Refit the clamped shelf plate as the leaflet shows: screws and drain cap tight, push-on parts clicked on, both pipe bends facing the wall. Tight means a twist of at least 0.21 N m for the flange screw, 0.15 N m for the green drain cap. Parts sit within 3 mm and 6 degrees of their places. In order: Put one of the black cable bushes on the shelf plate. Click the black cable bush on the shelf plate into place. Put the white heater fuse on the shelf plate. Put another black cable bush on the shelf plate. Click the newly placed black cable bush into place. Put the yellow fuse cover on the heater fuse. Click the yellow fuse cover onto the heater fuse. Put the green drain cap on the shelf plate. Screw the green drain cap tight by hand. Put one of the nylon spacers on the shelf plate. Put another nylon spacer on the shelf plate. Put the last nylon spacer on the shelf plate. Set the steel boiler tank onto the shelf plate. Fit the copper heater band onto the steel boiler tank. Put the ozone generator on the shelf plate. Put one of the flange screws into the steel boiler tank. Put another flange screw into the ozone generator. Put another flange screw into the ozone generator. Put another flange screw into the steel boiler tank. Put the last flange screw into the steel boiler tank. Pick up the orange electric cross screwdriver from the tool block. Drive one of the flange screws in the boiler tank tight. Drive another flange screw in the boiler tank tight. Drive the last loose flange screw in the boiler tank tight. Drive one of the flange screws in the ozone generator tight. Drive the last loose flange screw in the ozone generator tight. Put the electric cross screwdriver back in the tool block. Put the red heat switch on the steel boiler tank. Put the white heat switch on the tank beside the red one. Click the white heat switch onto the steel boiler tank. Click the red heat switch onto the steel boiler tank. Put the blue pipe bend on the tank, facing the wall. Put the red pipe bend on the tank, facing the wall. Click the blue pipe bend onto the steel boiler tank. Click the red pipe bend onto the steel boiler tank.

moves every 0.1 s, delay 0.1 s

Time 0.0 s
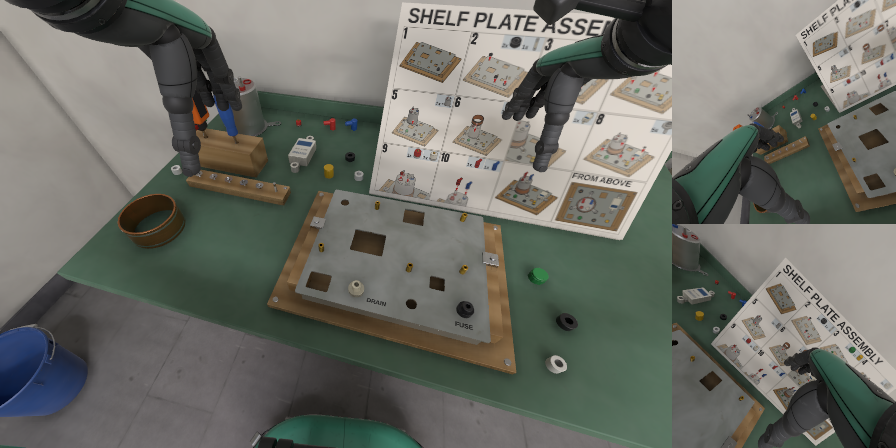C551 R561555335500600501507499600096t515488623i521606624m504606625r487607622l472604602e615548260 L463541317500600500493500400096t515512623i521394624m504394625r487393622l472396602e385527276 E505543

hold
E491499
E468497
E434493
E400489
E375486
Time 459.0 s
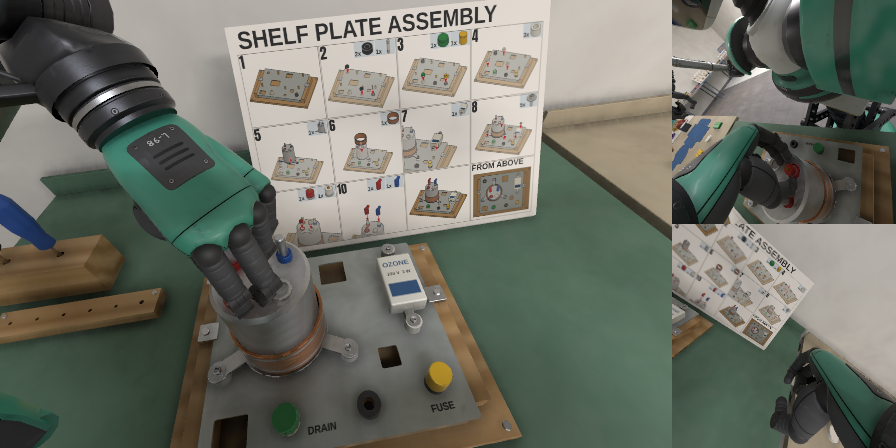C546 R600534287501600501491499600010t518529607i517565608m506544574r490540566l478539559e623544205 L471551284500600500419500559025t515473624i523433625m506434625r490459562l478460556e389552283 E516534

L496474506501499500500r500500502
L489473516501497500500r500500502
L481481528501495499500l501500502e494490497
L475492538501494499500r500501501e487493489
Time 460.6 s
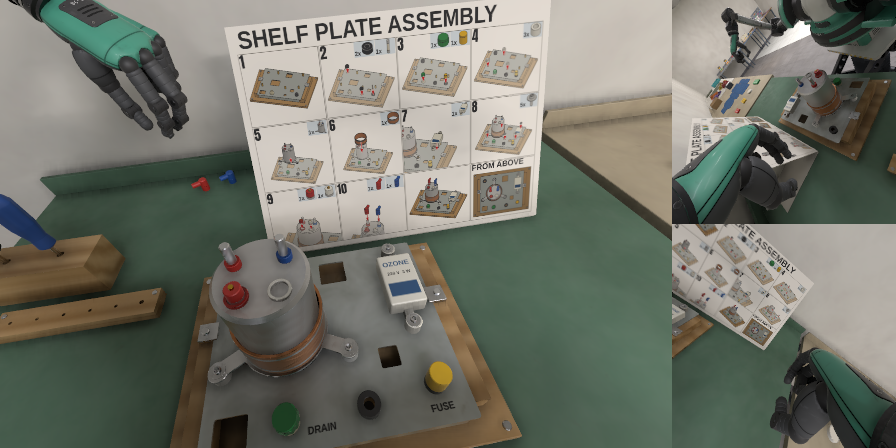C546 R600534287501600501491499600010t518529607i517565608m506544574r490540566l478539559e623544205 L433539341504600509405501531028t515475624i524431625m506431625r490460566l479460559e388539285 E516534

L474502546503492500500e518488519
L478503548504492500500e523487521
L490512546504492500500e524490521
L506521542503492501500
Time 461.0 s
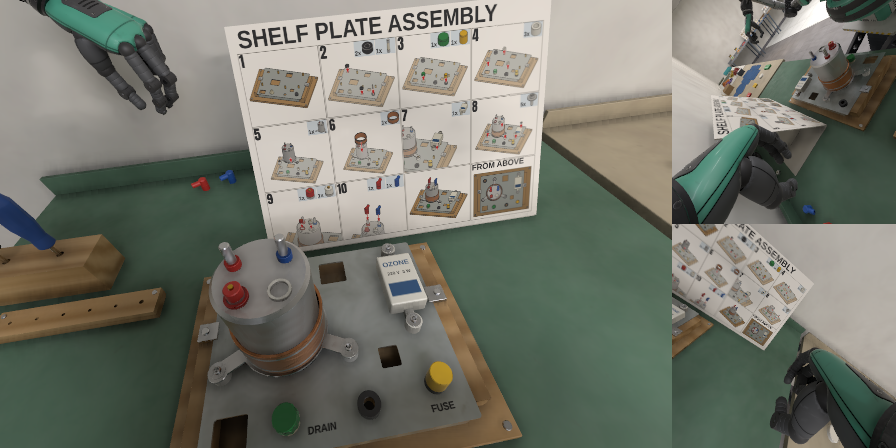C546 R600534287501600501491499600010t518529607i517565608m506544574r490540566l478539559e623544205 L421540361505599513402502521028t515475624i524431625m506431625r490460566l479460559e396534293 E516534

L521528536503492501500
L531531529504492501500
L536533524504493500500
L538533521503493500500
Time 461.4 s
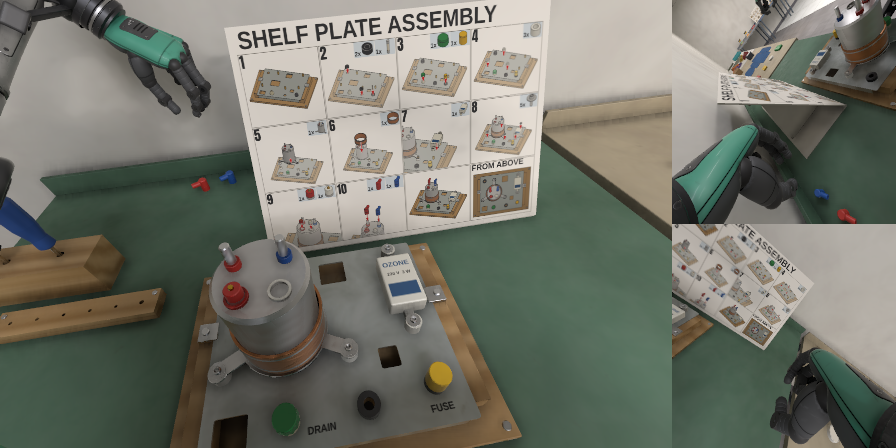C546 R600535287501600501491499600010t518529607i517565608m506544574r490540566l478539559e623544205 L427551376503599516400501509028t515475624i524431625m506431625r490460566l479460559e404535299 E516534

L538533521503493500500
L538533521503493500500
L528524515503495500500
L514510507
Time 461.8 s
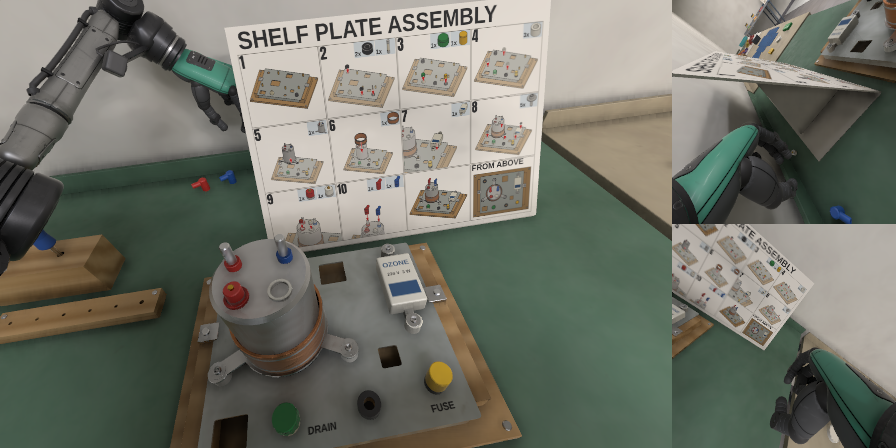C546 R600534287501600501491499600010t518529607i517565608m506544574r490540566l478539559e623544205 L442565386501598519400501499028t515475624i524431625m506431625r490460566l479460559e410541302 E516534

L504501501
hold
hold
hold
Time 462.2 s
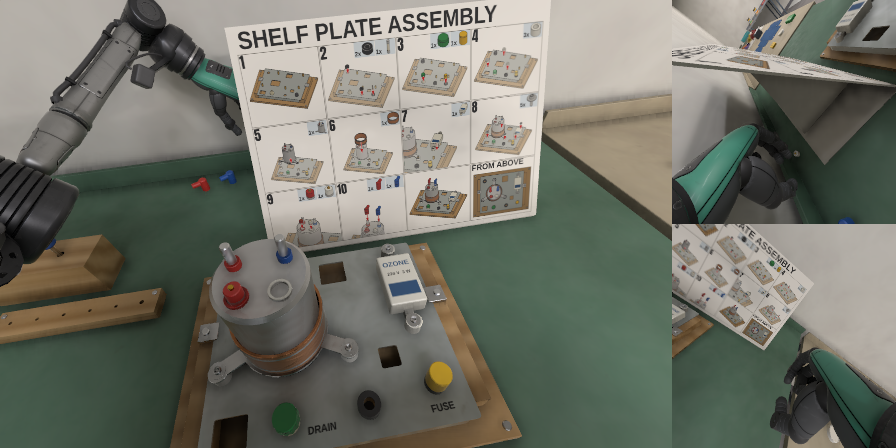C546 R600534287501600501491499600010t518529607i517565608m506544574r490540566l478539559e623544205 L445567388500598521400501497028t515475624i524431625m506431625r490460566l479460559e411543302 E516534

L506506504
L513513507
L521521511501500500500
L526526514
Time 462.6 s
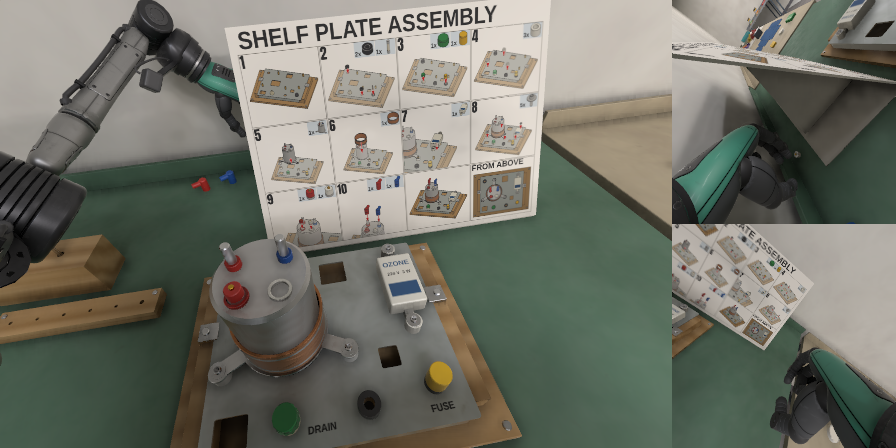C546 R600534287501600501491499600010t518529607i517565608m506544574r490540566l478539559e623544205 L448570389500598521400501497028t515475624i524431625m506431625r490460566l479460559e413544303 E516534

L530529516502501500500
L530529517
L527526516502500500500
L523522513
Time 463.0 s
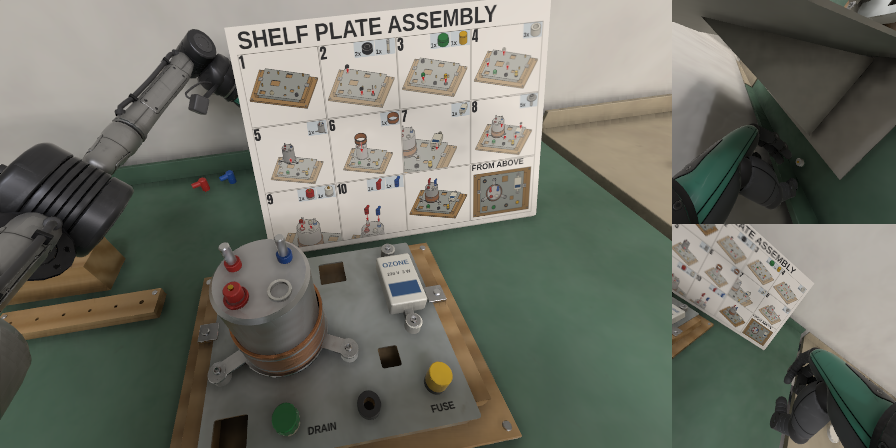C546 R600534287501600501491499600010t518529607i517565608m506544574r490540566l478539559e623544205 L460582396501597523400501498028t515475624i524431625m506431625r490460566l479460559e425545307 E516534

L515518508
L507513503501500500500
L501507501
hold
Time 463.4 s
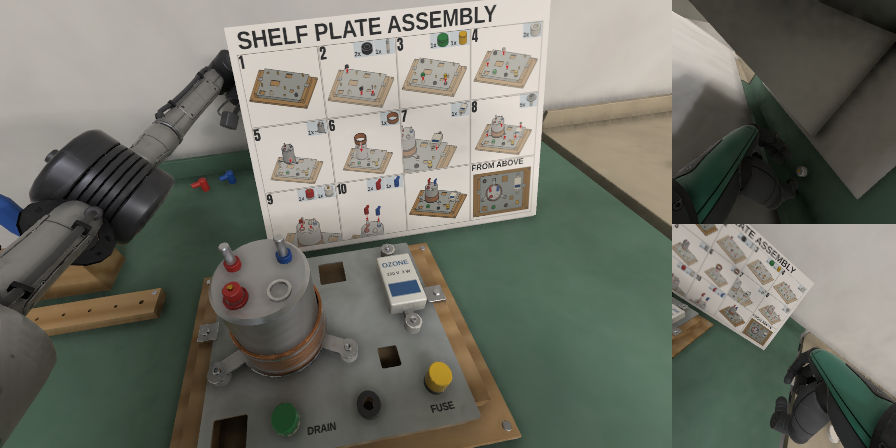C546 R600535287501600501491499600010t518529607i517565608m506544574r490540566l478539559e623544205 L466590400500597524400501497028t515475624i524431625m506431625r490460566l479460559e434544309 E516534

hold
hold
hold
hold
L500508501
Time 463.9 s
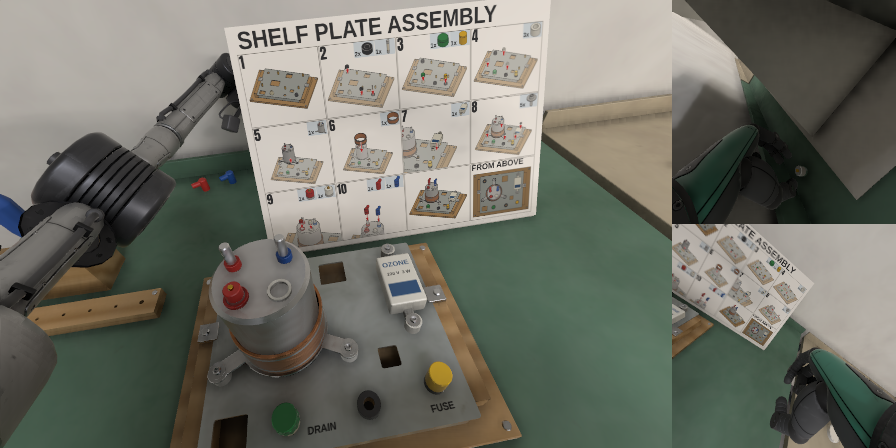C546 R600535287501600501491499600010t518529607i517565608m506544574r490540566l478539559e623544205 L466591400500597524400501497028t515475624i524431625m506431625r490460566l479460559e434545309 E516534

L501516501
L501517501
L501513500
L500507500
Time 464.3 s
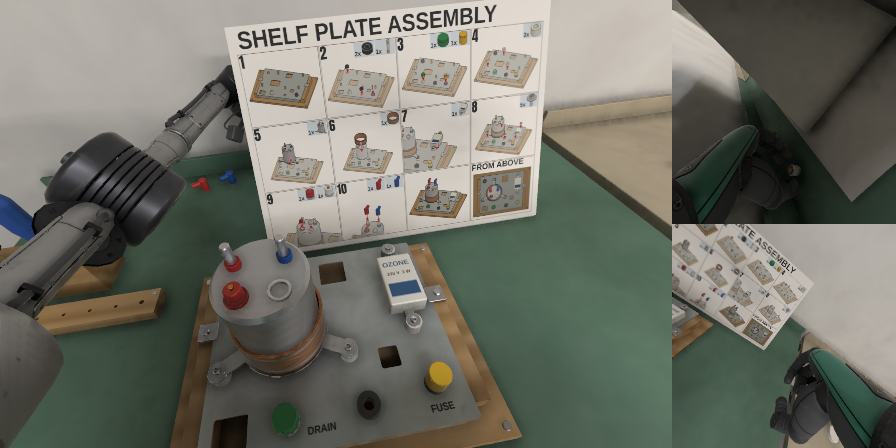C546 R600535287501600501491499600010t518529607i517565608m506544574r490540566l478539559e623544205 L467597401500597524400501497028t515475624i524431625m506431625r490460566l479460559e437545309 E516534

hold
hold
Lt500498500i500503500m500502500
Lt500496500i500505500m500504500
Li500505500m500504500
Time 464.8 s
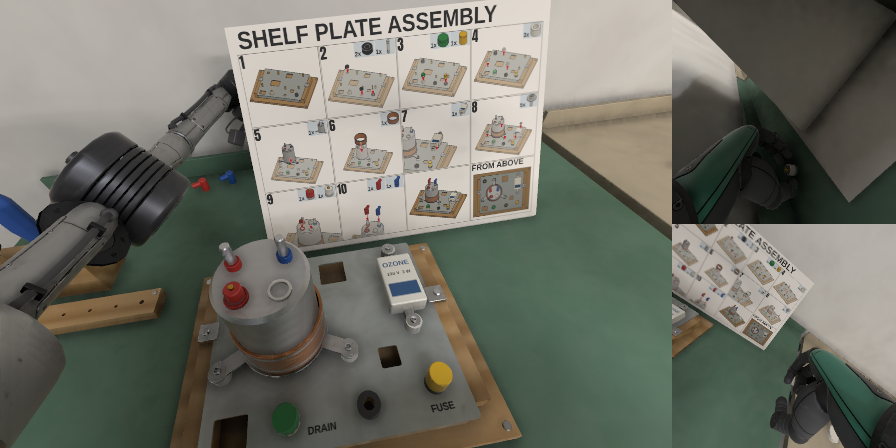C546 R600534287501600501491499600010t518529607i517565608m506544574r490540566l478539559e623544205 L467598401500597524400501497027t515474624i524432625m506432625r490460566l479460559e438545310 E516534

Lt500497500i500505500m500505500
Lt500497500i500505500m500505500
Lt500497500i500505500m500505500
Lt500497500i500505500m500505500
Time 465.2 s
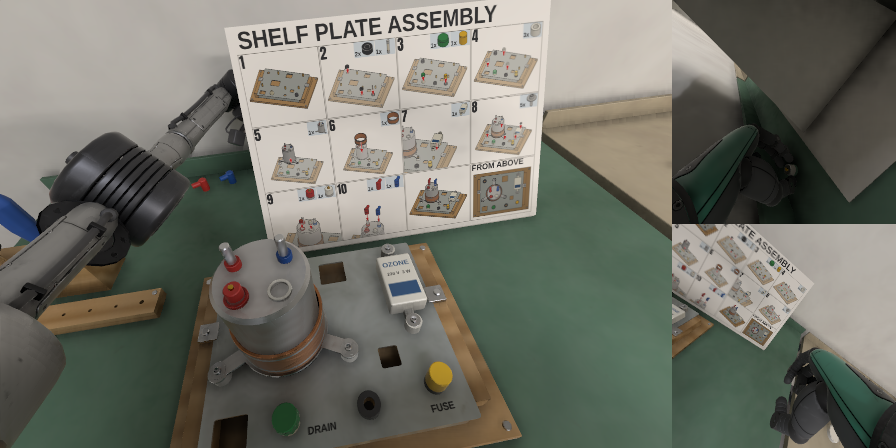C546 R600534287501600501491499600010t518529607i517565608m506544574r490540566l478539559e623544205 L467598401500597524400501497017t515470624i524439625m506438625r490460566l479460559e438545310 E516534

Lt500497500i500505500m500505500
Lt500501500i500501500m500505500
Lm500505500
Lt501497499i500503499m500500499
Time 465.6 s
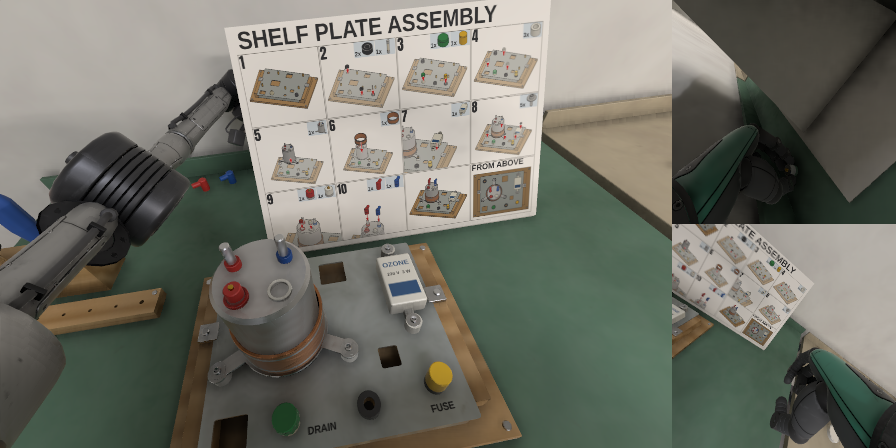C546 R600534287501600501491499600010t518529607i517565608m506544574r490540566l478539559e623544205 L467598401500597524400501497011t515469624i524443626m506443626r490460566l479460559e438545310 E516534

Lt501490498i499506498m500501498r500500499l500500499
Lm500501499r500500497l500500497
Lt501491498m500503499
Lr500500497l501499497
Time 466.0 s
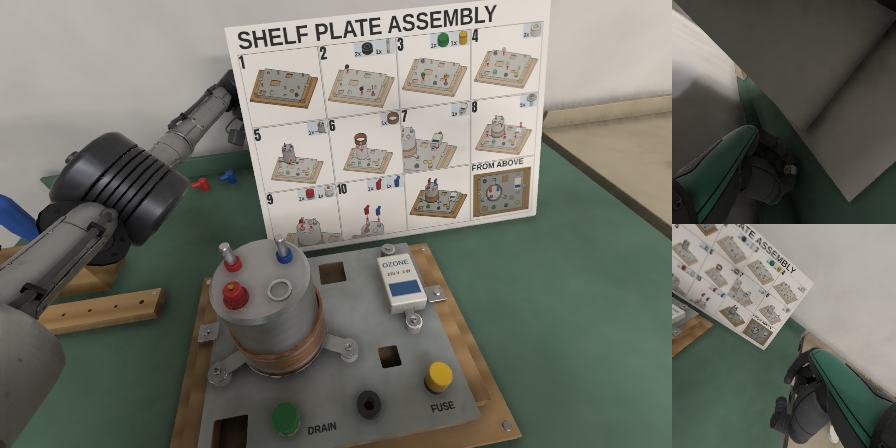C546 R600534287501600501491499600010t518529607i517565608m506544574r490540566l478539559e623544205 L467598401500597524400501497009t515468624i524444625m506444625r490460565l479460558e438545310 E516534

Lt501491498i499506498m500504498r500500497
Ll501499498
L500498500r500500497l500500498
L498488499t501490497l500500498
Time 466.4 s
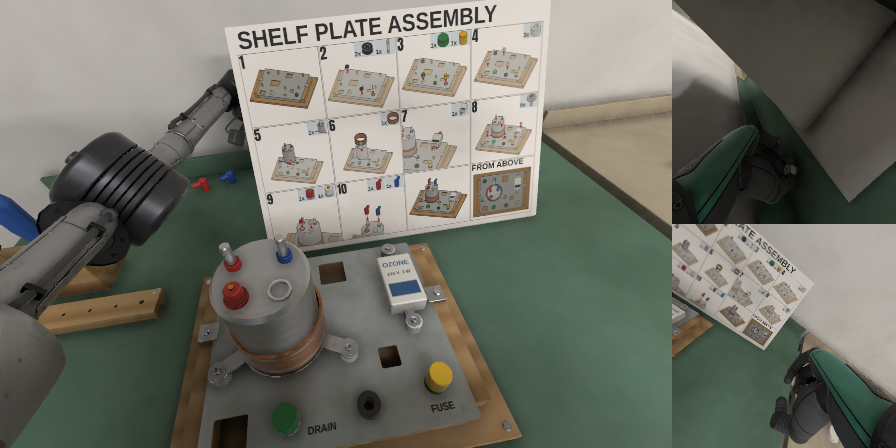C546 R600534287501600501491499600010t518529607i517565608m506544574r490540566l478539559e623544205 L467598401500597524400501497008t515467624i524444625m506444625r490460561l479459555e438545310 E516534

L495478496501501500500r500499497l500500498
L485477486501502500500i498506498l500499498
L475481475500503500500t502489497i498507498m500504498r500499498
L466483467499503500500t502488496i498508497m500505497r500499499l500499499e443513479
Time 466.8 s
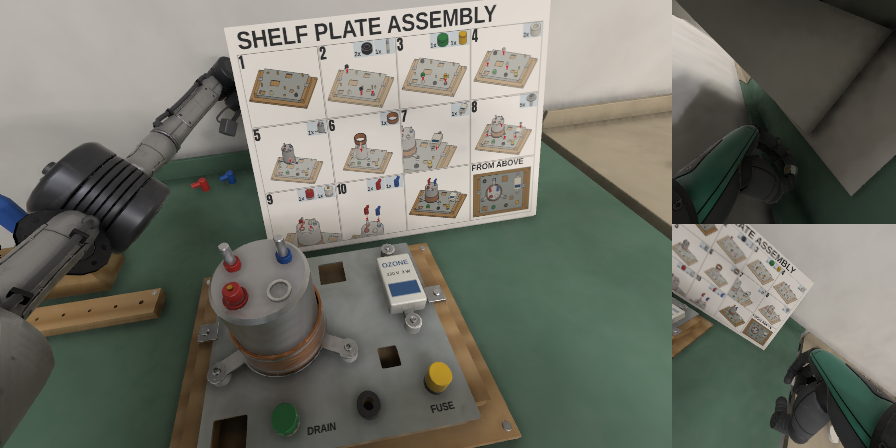C546 R600535287501600501491499600010t518529607i517565608m506544574r490540566l478539559e623544205 L464591398500597525400501499008t515467624i524444626m506444625r490459558l479459552e429548308 E516534

L463482464499504500500m500505498r500499499e445506475
L462482462499504500500
L461481462499505499500r499499499
L461481462499505499500
